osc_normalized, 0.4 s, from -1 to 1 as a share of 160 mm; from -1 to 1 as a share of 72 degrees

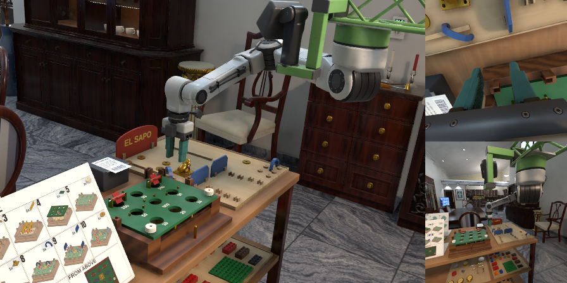R 827 111 136, 0 0 -100, -100 4 0, 42. Base. Camera -2 1268 720, 48 -80 -35, -84 -54 8

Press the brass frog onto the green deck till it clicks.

[0.233, -0.526, -0.099, -0.001, 0.003, -0.023, 0.11, 0.000, 0.000, 0.000]
